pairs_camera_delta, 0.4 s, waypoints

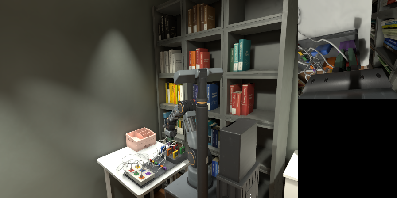R 190 363 1476, -1 97 26, 75 -17 64, 10. Base. Camera 762, -6 -98 -18

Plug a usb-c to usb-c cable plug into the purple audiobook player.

position x=+0 y=+5 z=+1 rotation rx=+0.1 ry=+0.0 rz=+0.0 grip=-9 | base forward=+0 left=+0 turn_left=+0.0
